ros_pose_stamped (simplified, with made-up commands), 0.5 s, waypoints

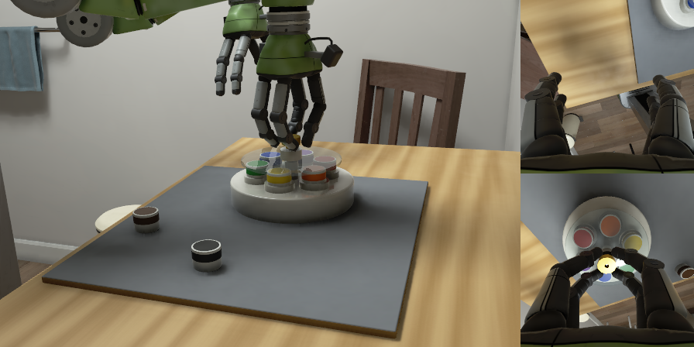R 540 78 107, 0 0 -100, -45 -90 0, 12, tips 19 -14 147, 18 14 146, -18 14 146, -18 -14 147. L 396 319 142, 11 -12 -99, -28 -96 9, 126, tips 18 74 147, 18 -74 147, -18 -74 147, -18 74 147. Base. Camera 771 -701 311, -32 90 -30, 94 33 -3
right_pose: {position: {x: 0.5404, y: 0.0777, z: 0.1070}, orientation: {x: 0.973, y: -0.229, z: 0.001, w: 0.001}}
right_gripper: {position: 0.0117}
right_thumb: {thumb_x: 0.0187, thumb_y: -0.0139, thumb_z: 0.1467}
right_index: {index_x: 0.0184, index_y: 0.0139, index_z: 0.1463}
right_middle: {middle_x: -0.0184, middle_y: 0.0143, middle_z: 0.1465}
right_ring: {ring_x: -0.0184, ring_y: -0.0144, ring_z: 0.1466}
left_pose: {position: {x: 0.3956, y: 0.3192, z: 0.1419}, orientation: {x: 0.987, y: -0.137, z: 0.061, w: 0.053}}
left_gripper: {position: 0.1261}
left_thumb: {thumb_x: 0.0184, thumb_y: 0.0740, thumb_z: 0.1466}
left_index: {index_x: 0.0184, index_y: -0.0741, index_z: 0.1465}
left_middle: {middle_x: -0.0184, middle_y: -0.0741, middle_z: 0.1465}
left_ring: {ring_x: -0.0184, ring_y: 0.0741, ring_z: 0.1465}
base: {forward: 0.0000, left: 0.0000, turn_left: 0.000}

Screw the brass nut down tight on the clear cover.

right_pose: {position: {x: 0.5404, y: 0.0780, z: 0.1068}, orientation: {x: 0.969, y: -0.248, z: 0.000, w: 0.002}}
right_gripper: {position: 0.0000}
right_thumb: {thumb_x: 0.0187, thumb_y: -0.0058, thumb_z: 0.1468}
right_index: {index_x: 0.0184, index_y: 0.0079, index_z: 0.1463}
right_middle: {middle_x: -0.0184, middle_y: 0.0071, middle_z: 0.1466}
right_ring: {ring_x: -0.0184, ring_y: -0.0072, ring_z: 0.1467}
left_pose: {position: {x: 0.3956, y: 0.3192, z: 0.1419}, orientation: {x: 0.987, y: -0.137, z: 0.061, w: 0.051}}
base: {forward: 0.0000, left: 0.0003, turn_left: 0.000}
